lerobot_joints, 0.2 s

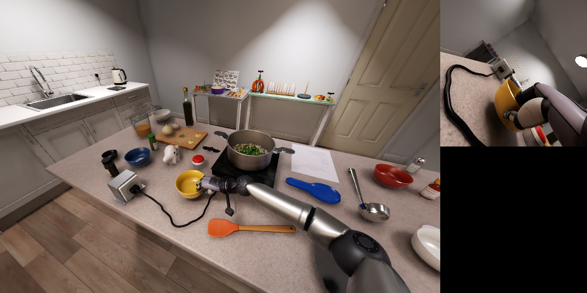R joints 83 10 84 80 -43 -24 -63, 453 259 965, 3 52 -86, -9 85 51, 0, tips 13 33 103, 17 44 105, 4 40 104, -12 40 103. Torso joints 776. Base. Head 23 35. Camera 132 34 1466, 75 32 -58, 39 -92 0
{"j1.pos": 83.0, "j2.pos": 9.7, "j3.pos": 83.9, "j4.pos": 80.2, "j5.pos": -42.5, "j6.pos": -24.2, "j7.pos": -63.0, "grip.pos": 0, "thumb_x.pos": 12.6, "thumb_y.pos": 32.6, "thumb_z.pos": 103.1, "index_x.pos": 17.4, "index_y.pos": 44.1, "index_z.pos": 105.0, "middle_x.pos": 3.8, "middle_y.pos": 40.0, "middle_z.pos": 103.9, "ring_x.pos": -11.6, "ring_y.pos": 39.6, "ring_z.pos": 103.0, "t1.pos": 776.4, "forward.pos": 0.0, "left.pos": 0.0, "turn_left.pos": 0.0, "pan.pos": 23.3, "tilt.pos": 35.4}

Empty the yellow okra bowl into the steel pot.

{"j1.pos": 80.7, "j2.pos": 9.4, "j3.pos": 83.9, "j4.pos": 79.3, "j5.pos": -42.8, "j6.pos": -23.8, "j7.pos": -65.0, "grip.pos": 0, "thumb_x.pos": 10.6, "thumb_y.pos": 42.6, "thumb_z.pos": 99.1, "index_x.pos": 17.4, "index_y.pos": 37.1, "index_z.pos": 101.9, "middle_x.pos": 3.8, "middle_y.pos": 38.0, "middle_z.pos": 102.9, "ring_x.pos": -10.6, "ring_y.pos": 37.6, "ring_z.pos": 102.0, "t1.pos": 776.5, "forward.pos": 0.0, "left.pos": 0.1, "turn_left.pos": 0.0, "pan.pos": 23.2, "tilt.pos": 35.4}
